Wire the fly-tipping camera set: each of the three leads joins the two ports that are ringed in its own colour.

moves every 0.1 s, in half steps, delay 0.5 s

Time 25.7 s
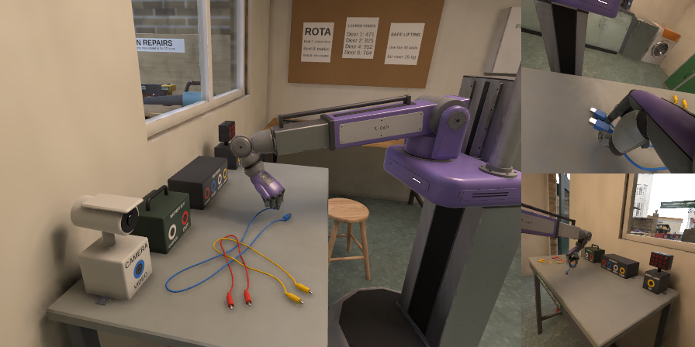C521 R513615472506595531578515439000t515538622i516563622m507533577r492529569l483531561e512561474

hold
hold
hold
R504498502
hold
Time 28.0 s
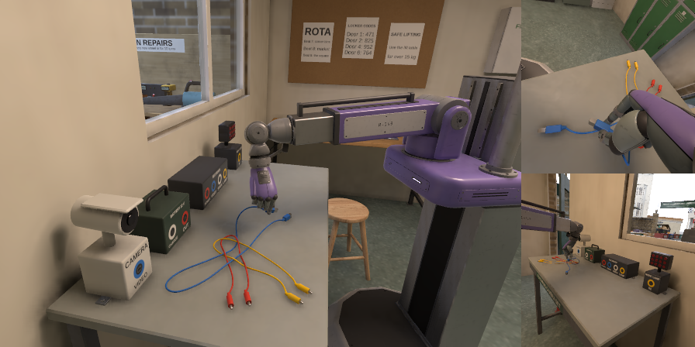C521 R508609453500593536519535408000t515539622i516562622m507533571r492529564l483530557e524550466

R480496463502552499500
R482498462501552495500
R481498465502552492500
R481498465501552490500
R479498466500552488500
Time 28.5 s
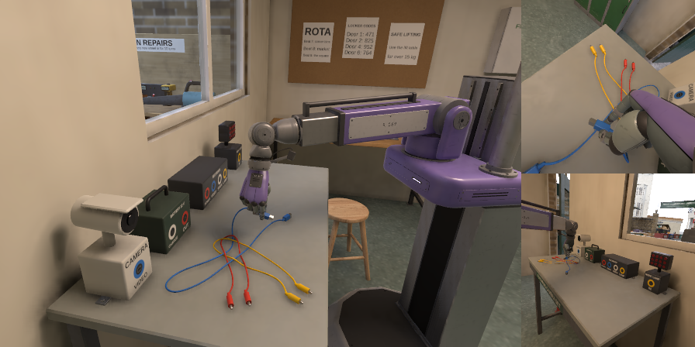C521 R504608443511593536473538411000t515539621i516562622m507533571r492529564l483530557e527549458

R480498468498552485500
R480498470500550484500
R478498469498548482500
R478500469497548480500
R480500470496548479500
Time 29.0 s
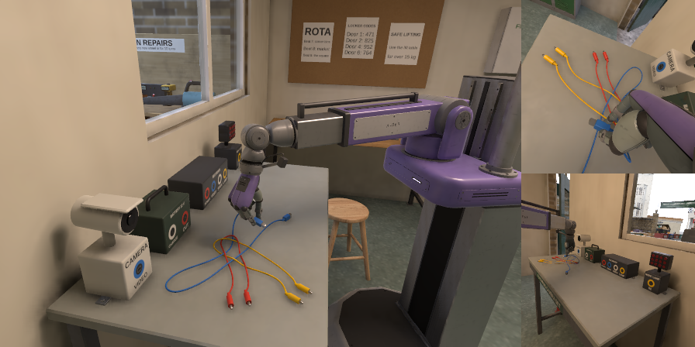C521 R499607433532590527439542433000t515540621i516562622m507533571r492529564l483530557e523548450

R479500473495548477500
R479500473494548475500
R480500475494548475500
R480500475494548475500
R480502475493546476500
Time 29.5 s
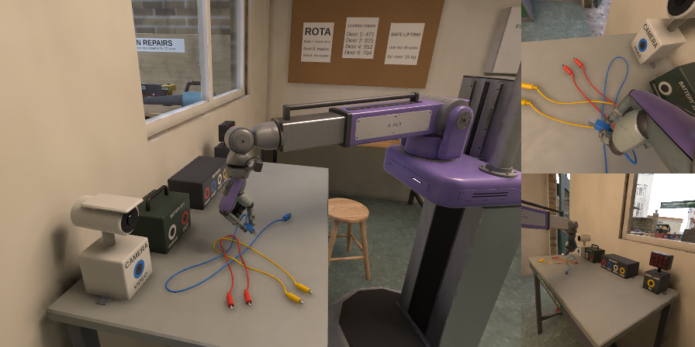C521 R494607424554584507424553463000t515540621i516562622m507533571r492529564l483530557e512549443

R480502475492546475500
R481502476490546476500
R481502476490546476500
R481504476490546476500
R481504476487546475500
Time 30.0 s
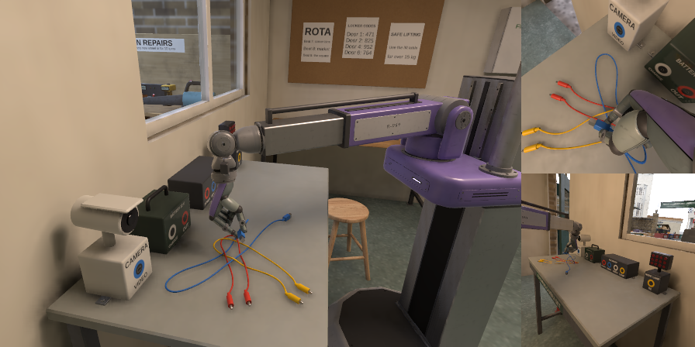C521 R489607416568570477427568492000t515540621i516562622m507533571r492529564l483530557e501551442

R483504475485546476500
R483504475486546478500
R482504478487546480500t505531483m500500499
R482504478485546479500
R481506476483546480500
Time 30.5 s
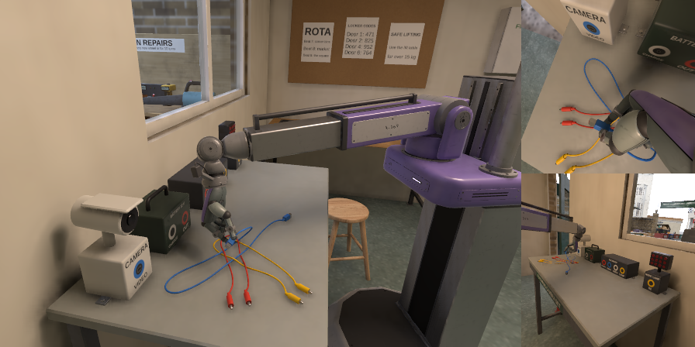C521 R483607408565551444445583512000t515540621i516562622m507533571r492529564l483530557e493556443

R480506475484548482500t505528485i506469487
R483506475485548483500t504523488i505474490r500500498
R483506475483548484500t504526486i505471488
R480506475483550487500t505530483i506467486
R478508476484550489500t505531482i507466485
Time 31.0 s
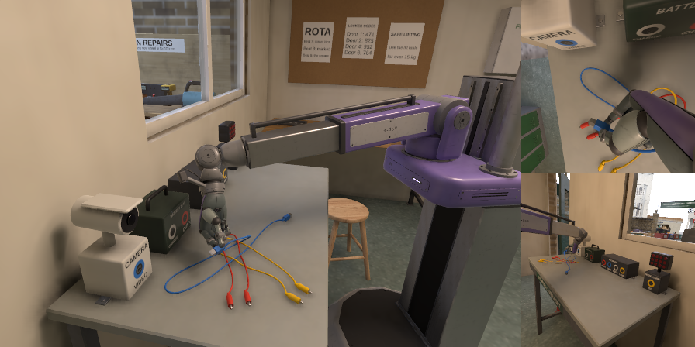C521 R478608401545531416470594518000t515540621i516562622m507533570r492529564l483530557e492562446

R478510476482550490500
R474510476481550493500
R471510476482550494500
R468512475484550496500
R465514477485550498500
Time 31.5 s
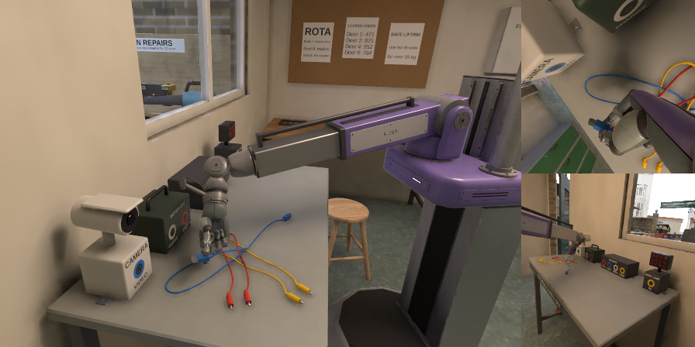C521 R471609394508513401490599513000t515539621i517562622m507533570r492529564l483530557e497569447

R458518481488540500500
R452518487491528501500t505533481
R453516496496514500500
R463512501500506500500
R479508504t504527486i505473490l500501500
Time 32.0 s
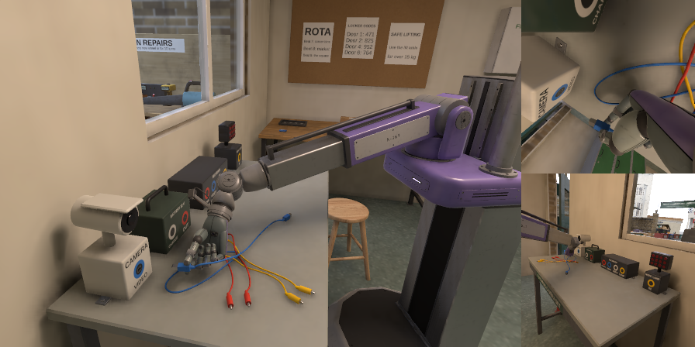C521 R461612387466499406499600499000t515539621i516562622m507533570r492529564l483530557e505577442

Rt502519492i503482495m500499499l500501499
Rt502516494i503484496
Rl501500501
hold
Rt503519492i502483495m500501500
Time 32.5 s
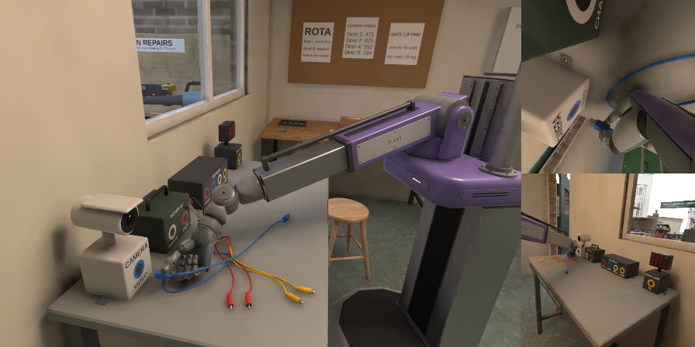C521 R450616386450495414499600495000t515540621i516562622m507533570r492529564l483530556e503583437

R498498504499500498500
R492498510498502497500
R487498513495504491500
R484498512493504488500
R483498510493504488500
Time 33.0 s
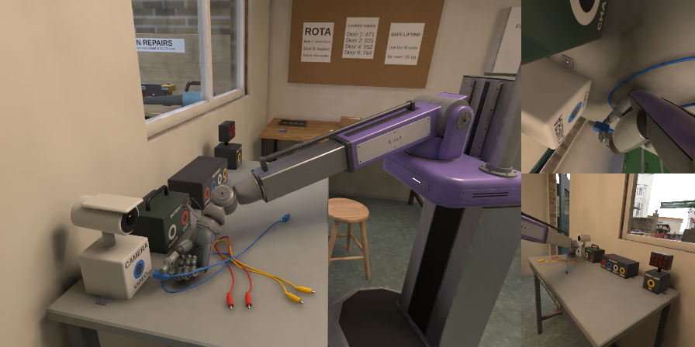C521 R449616386450495414499600495000t514538622i517561622m507532569r492529563l483531556e502583437

R485498509495504491500
R490498506497502495500
R495498503
hold
hold
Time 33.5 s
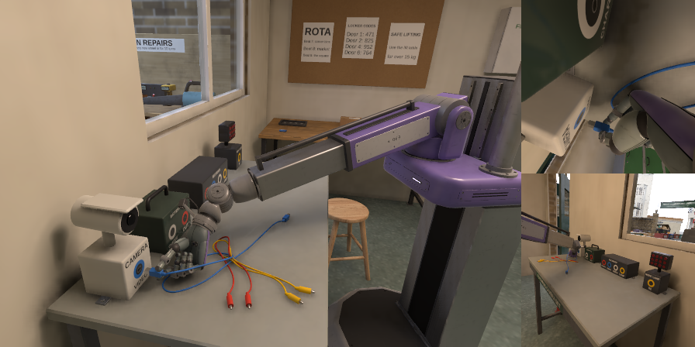C521 R446616388448495415505599491000t514538622i517561622m507533570r492529563l483531556e499583439

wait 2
R516494511504500500500
R530488522511500495500
R537484526525500492500
R536484525538500489500t503521491i502482494
R532484522546498486500t504525489i503478493
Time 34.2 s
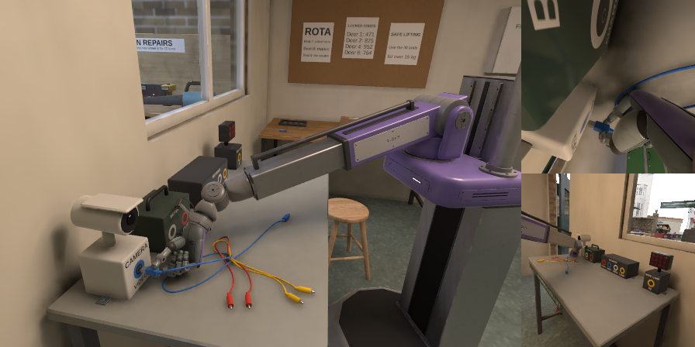C521 R444616389446495416508599489000t514538622i517561622m507533570r492529563l483531556e496583440

R530484522552498485500t504527487i503474491
R528486518556500484500t505529485i503470488
R526490515556500484500t508532482i500469486
R522490513557500486500t512535479i502466483
R521492511557500486500
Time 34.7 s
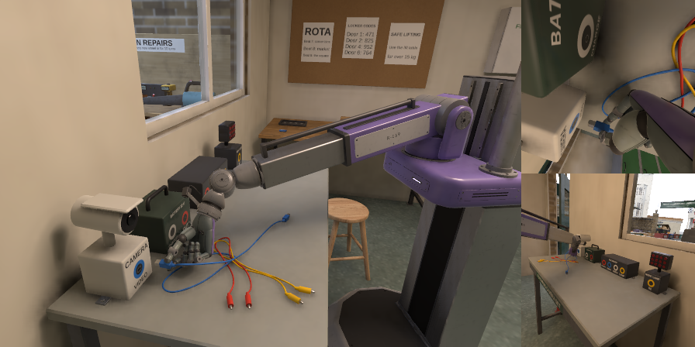C521 R451614394447515417514599509000t514539622i517562622m507533570r492529563l483531556e501574440

R520494509558500488500t514535479i505466484
R519496507558500488500t515535479
R519498507558500488500
R519500507557500489500
R519502505558498491500
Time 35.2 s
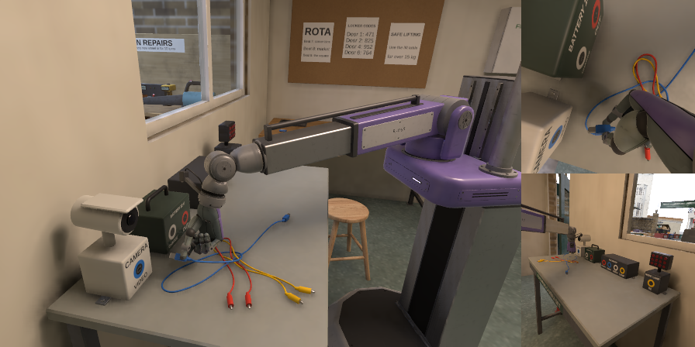C521 R458613399453558434526581553000t509540622i518560622m507533570r492529563l483531556e502559427

R519506505559498492500
R519510505559500492500
R522516505557500493500
R524530509542500496500t505537478i507467485
R526544515524500497500
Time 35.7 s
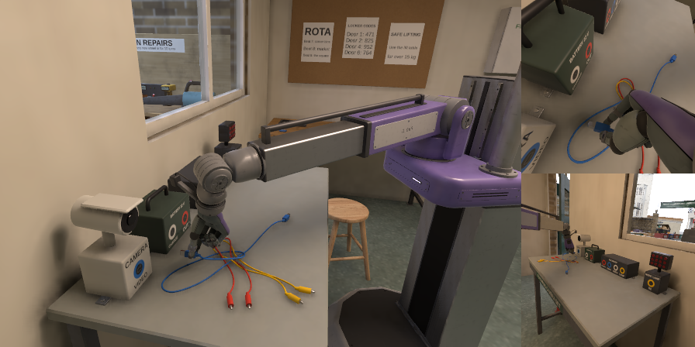C521 R463613402460587470532544584000t514538622i516560622m507533570r492529563l483531556e500555407

R519544512511500498500t502534481i506470487
R511540507t500526487i504478492m500500499l501500500
R505524504t499519492i503484496
hold
Rt499518493l501500501
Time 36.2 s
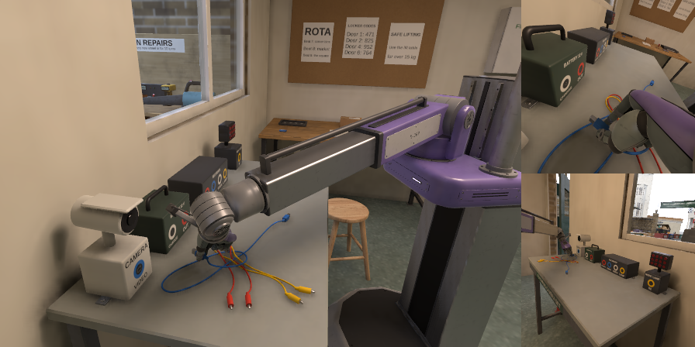C521 R468618406465593509532503595000t519538623i516560622m507533570r492529563l483531556e501566389

hold
hold
hold
Rt501523489i502480493
Rt500512495i501490497m501500500l500500501
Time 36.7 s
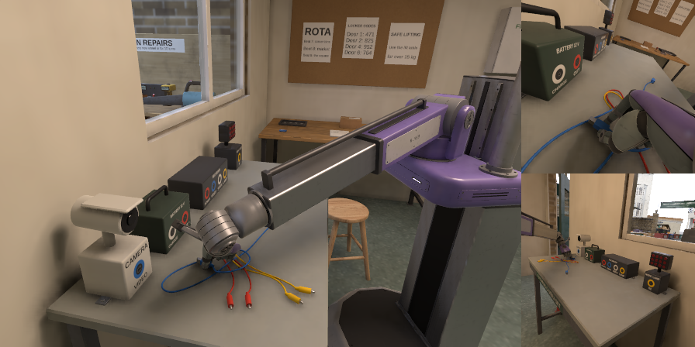C521 R470625407466593512532500595000t517538623i517562622m507533570r492529563l483531556e503574388

Rt500499500i501500500m500500499r500500499l500500499
Ri501500500m499500500r500500499l501500500
Rm499500500r500500501l501500500
Rt500498500i500499500r500500501
Ri499500500
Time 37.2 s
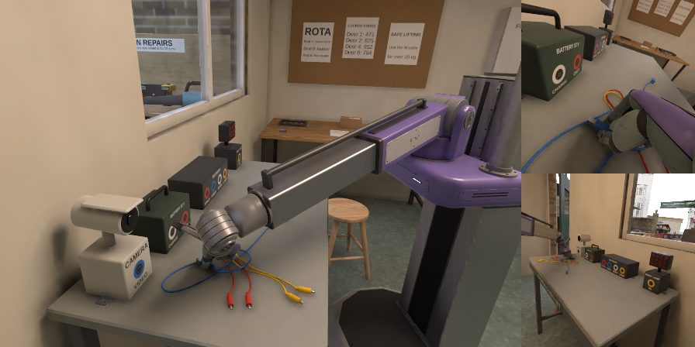C521 R470625407466593512532500595000t516538623i516562622m507533570r492529563l483531556e503574388

Rt500494500i500504501m500500501l500500501
Rt499488499i499508500m501500503r499501505l500500502
Rt498484499i499509500m500502511r499501506l500500507
Rt498486499i499505500m500501507r499502511l500501511
Rt498491499i499500500m500503511
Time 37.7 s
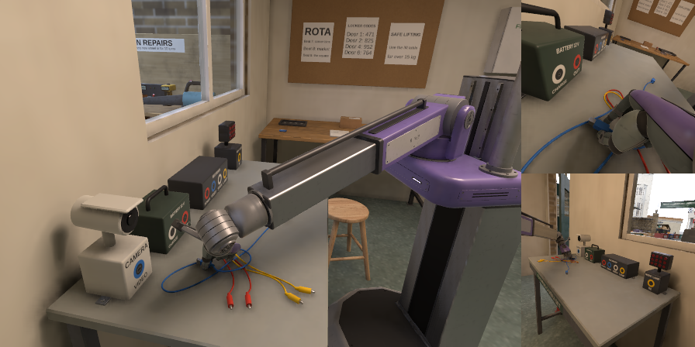C521 R470625407466593512532500595000t517537623i517564623m506532570r492528564l483531556e503574388

Rt499496499i499497499m500502507r500502507l500501504
Rt500504501i499497500m500502507r500501503l500501502
Rt501506501l500501504
Rm500501502
Rt500504500
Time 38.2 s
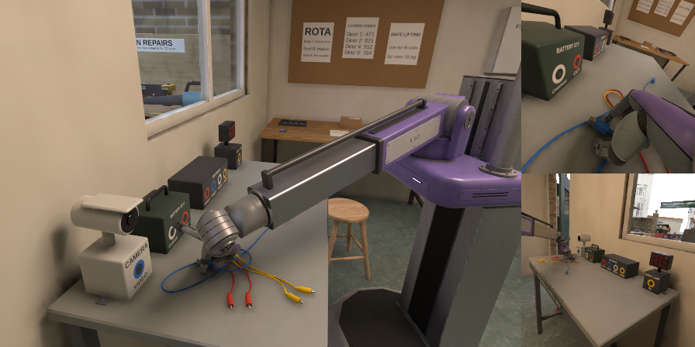C521 R470625407466593512532500595017t515521622i516572623m506534578r492530573l483531564e503574388

Rt500503500
R501498502501500502500i501497500
R503496501505500509500t500504500
R504496502510502517500t500507498i501491499
R505496501513502525500t501515495i502484496m500498496r500499496l501500497
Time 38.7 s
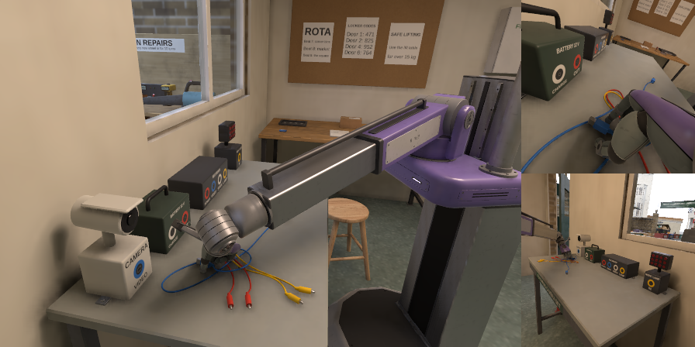C521 R470625407466593512532500595013t515524622i515569623m507536586r491531578l482532570e503574388

R507498500514502527500t500501500i500499500m500500501r499500500l500500501
R507500500515502524500i499506501r500500501
R504504502511502519500i499507501r500500501
R504506502506502510500
R504510502t500499500
hold
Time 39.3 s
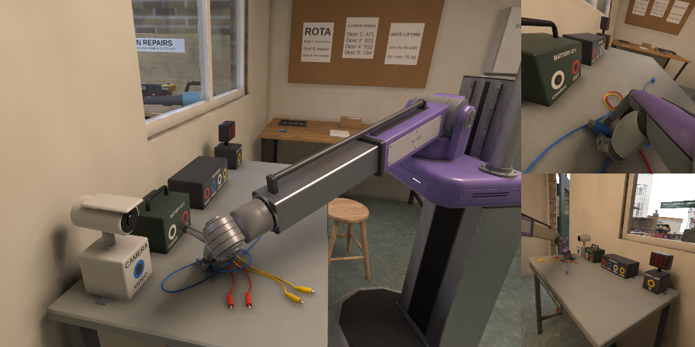C521 R470624407457588517533498594000t516533620i516560622m507536586r491531578l482532569e506576386

hold
R499504503500500500500t498499501
Rt497498501
hold
Rt498501500i501496499
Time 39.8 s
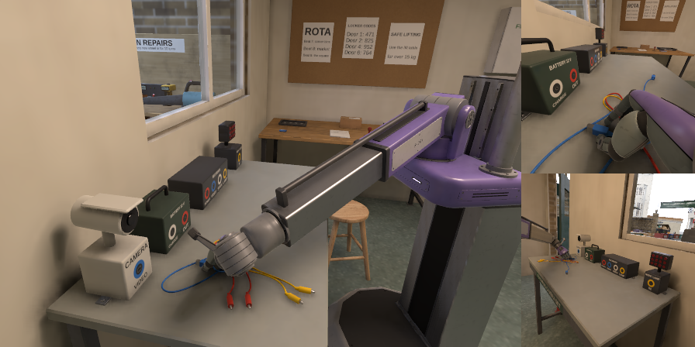C521 R470625408446580525535495594006t516530622i515566623m507536587r491531578l482532570e511582384

Rt498503500i501495499
Ri500497500
Rt498503500i499502500
Rt498503500
Rt498504500i500499500
Ri501496499
Rt498504500i501495499
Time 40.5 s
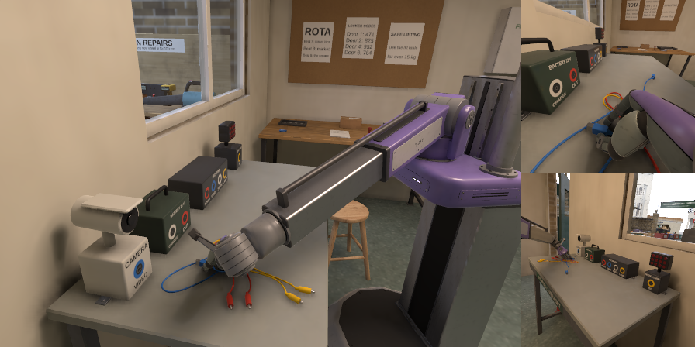C521 R470625407445580525535495594003t517531622i516562622m507536587r491531578l482532570e511582383

Rt497504500
Rt498502499i500502500m500500499
Rt498506497i500497500m500499496r500499496l501500498
Rt498508496i500495499m500498496l502499496
R502498503t498506498m500498496r500499496
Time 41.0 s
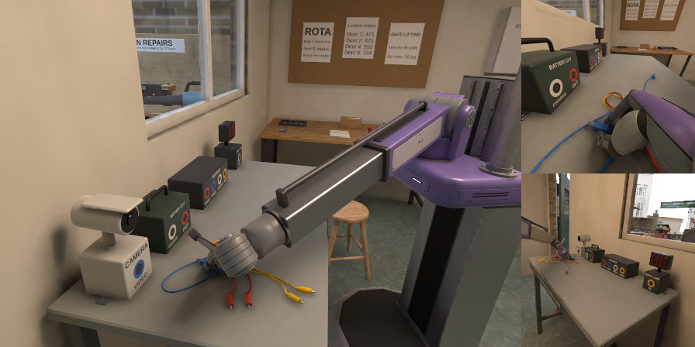C521 R470625407445580525535495594000t517534622i516562622m507536587r491531578l482532570e511582383

R502492503t498506498i501493498m500498496r500499496l502499496
R501482502t499504499i501495499m500498496r500499496l501499496
R499470498t500502500i500498500m500499496r500499496
R496462493t501502500i500499500m500499496r500499496l500500498
R492456486m500500497
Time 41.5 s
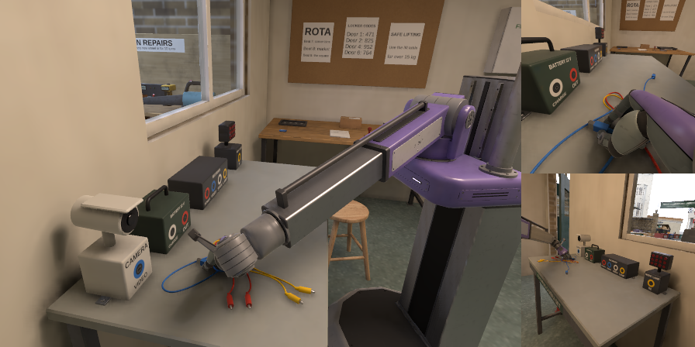C521 R470626408445580525535495594000t517537621i516562622m507535584r491530576l483531567e511582384

R487458482t501504499i500496499r500500497l500501501
R485468479m500501500
R488482484r500501499
R495492491t501504499m500500501
hold
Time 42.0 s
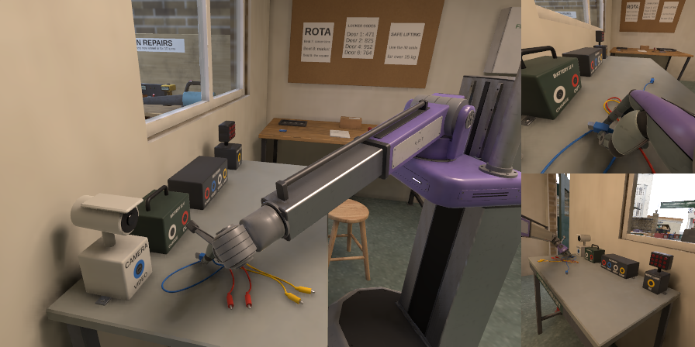C521 R470619407446580525535495594000t516536622i516562622m507533578r492529571l483530562e510578383

hold
hold
R501496497491500501500t501508497i501492498
R500490496482500502500t502514495i502486497m500500498r500500497l501500500
R498486492471500502500t502516494i502484496m500499496r500499496l501500498
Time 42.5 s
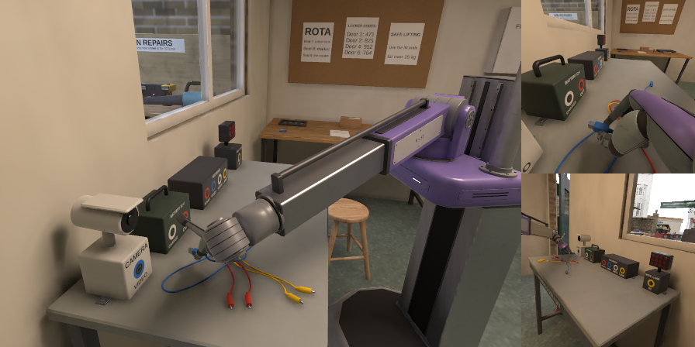C521 R467614403446580525535495594000t516536622i516562622m507534578r492530571l483531562e507572379

R496488490462498502500m500499496l501500497
R497490488455498504500t502518493i503483495m500499496r500499496l501500497
R497492488452498506500t503522490i504480493m500500496r500500496l500500498
R495494489450498507500t503525488i504477492r500500496l500500498
R495498489450498507500t504528486i504473489m500500498
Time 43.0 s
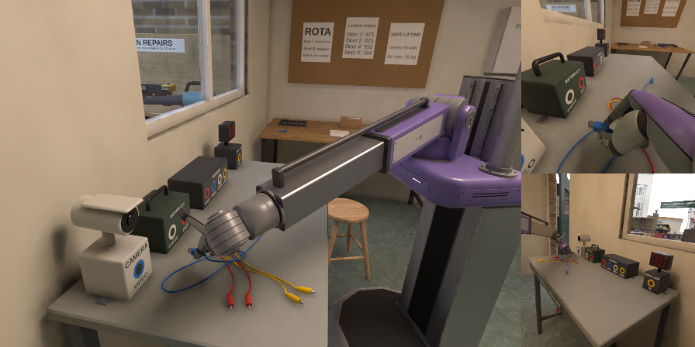C521 R466613401445582518535502594000t517537622i516561622m507533577r492530570l483531562e507570380

R494498487451498509500t505530483i503469486r500500497
R494500490450498510500t506533481i506467484m500500499
R494504490451498511500i507467485
R492506491452498513500
R492508486451498516500t504533481
